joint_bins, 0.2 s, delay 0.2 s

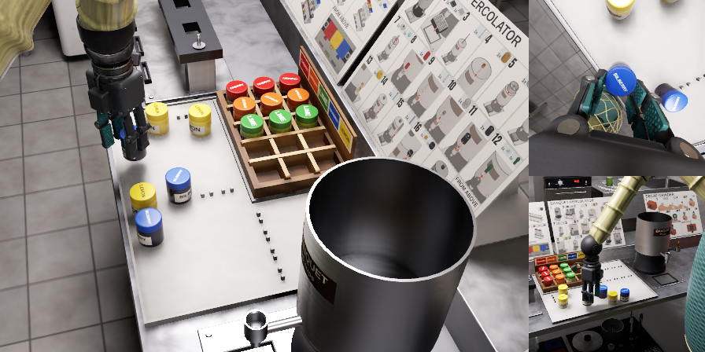R joints 132 -8 42 109 -47 -37 55, 574 170 87, 0 0 -100, 35 -94 0, 43. Torso joints 598. Camera 232 -666 842, 45 56 -69, 80 -60 2

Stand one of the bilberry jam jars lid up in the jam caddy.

127 138 127 120 128 118 121 77 129
